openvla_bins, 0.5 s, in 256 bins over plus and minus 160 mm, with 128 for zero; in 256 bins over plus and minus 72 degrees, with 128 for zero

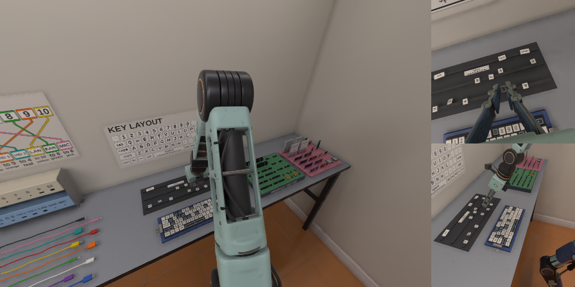R -111 203 853, -19 52 83, 91 -24 35, 15. Camera 716, 0 -83 -56

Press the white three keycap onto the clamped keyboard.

88 174 69 99 136 116 18
